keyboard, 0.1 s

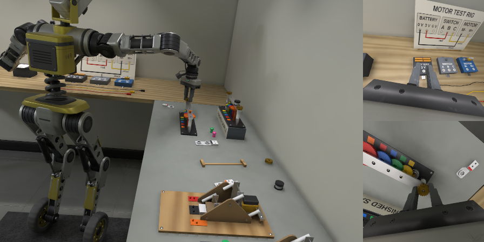R 83 437 1431, -3 100 0, -70 -2 71, 27. L -770 282 1833, 16 62 77, 98 0 -21, 17. Base. Camera 535, 4 37 93, 99 -10 0

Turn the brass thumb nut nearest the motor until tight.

R> a1 e11 x27
